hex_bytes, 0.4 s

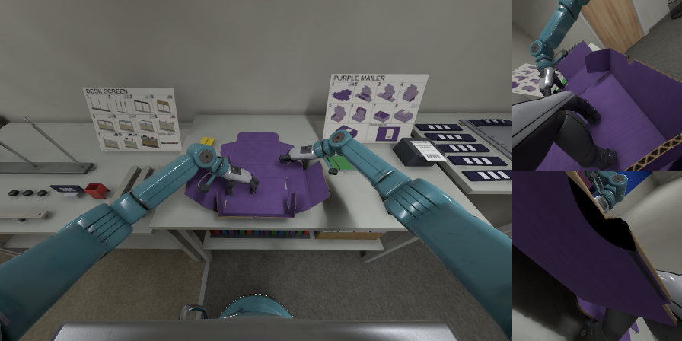R 149 540 479, -17 96 21, -96 -21 20, 29, tips 17 16 107, 16 77 108, 6 44 74. L -50 543 353, 1 100 0, -99 1 -15, 60, tips 16 -8 124, 21 -82 125, 4 -84 125. Base. Head 0 50. Camera 560, 0 76 64, 100 0 0

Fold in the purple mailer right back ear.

7EA8FD74A8FA74E6FCB2780080080080080080080080080080080080080080080064E800800800800800800800800800800800800800800
